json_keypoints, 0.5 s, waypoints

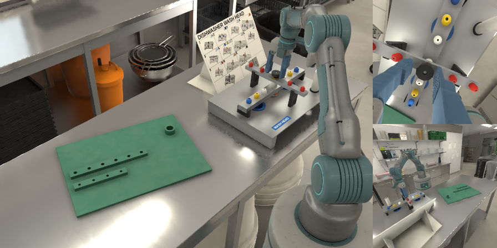R 660 -284 178, -1 1 -100, -89 -45 0, 48. Base. Camera -402 640 1041, 69 -32 -64, -42 -91 1
{"arm": {"points": [661.0, -285.1, 298.0, 690.5, -268.7, 177.9, 629.4, -299.3, 178.1]}, "base": [0.0, 0.0, 0.000]}

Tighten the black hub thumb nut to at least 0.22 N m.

{"arm": {"points": [666.6, -286.8, 297.8, 676.1, -276.6, 177.8, 656.1, -296.7, 177.9]}, "base": [0.0, 0.1, 0.000]}
